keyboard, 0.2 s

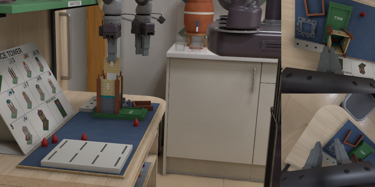R 12 259 1718, -1 100 0, 63 1 -78, 32. L -98 250 1508, 0 100 0, -13 0 -99, 3. Base. Camera 467, 1 25 97, 100 -2 0

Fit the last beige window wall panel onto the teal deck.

L> f4 x3
